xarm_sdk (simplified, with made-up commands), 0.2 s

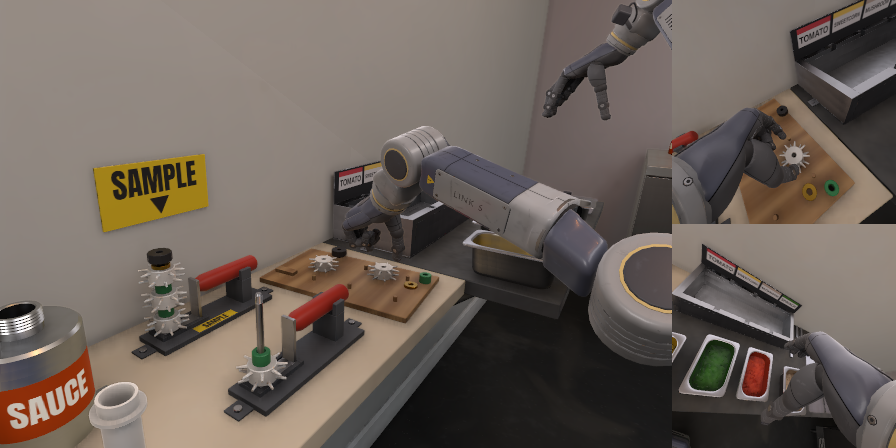R 485 -94 1098, 0 0 -100, 100 0 0, 96, tips 15 -12 123, 21 106 124, 4 106 125, -13 107 122, -28 104 102. L 566 371 866, 5 -37 -93, -99 -14 0, 29, tips 15 -17 124, 16 -77 125, 7 -44 74, -10 -40 66, -22 -39 59. Base. Camera 60 867 1133, 75 -58 -30, -61 -79 2
right.set_servo_cartesian([485.0, -93.8, 1097.7, -179.9, 0.1, 90.0])
right.set_gripper_position(850)
right.move_thumb(15.0, -12.0, 123.1)
right.move_index(21.1, 105.6, 124.2)
right.move_middle(4.0, 106.3, 125.3)
right.move_ring(-12.5, 106.7, 121.6)
right.move_little(-28.1, 104.4, 102.2)
left.set_servo_cartesian([566.1, 370.7, 866.0, 179.9, -21.9, -81.7])
left.set_gripper_position(253)
left.move_thumb(15.2, -16.8, 124.4)
left.move_index(15.5, -77.0, 125.2)
left.move_middle(6.5, -43.7, 74.1)
left.move_ring(-10.0, -40.3, 65.8)
left.move_little(-21.5, -38.7, 59.4)
base.move(0.0, 0.0, 0.0)

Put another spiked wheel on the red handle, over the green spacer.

right.set_servo_cartesian([484.7, -93.6, 1098.1, -179.9, 0.1, 90.0])
right.move_thumb(14.9, -12.0, 123.1)
left.set_servo_cartesian([567.7, 364.6, 858.0, 179.8, -21.9, -82.1])
left.set_gripper_position(255)
left.move_thumb(15.3, -16.6, 124.4)
left.move_index(15.5, -77.1, 125.2)
left.move_middle(6.2, -44.0, 74.1)
left.move_ring(-10.0, -40.4, 65.9)
left.move_little(-20.9, -38.6, 59.7)
base.move(-0.1, 0.2, 0.0)
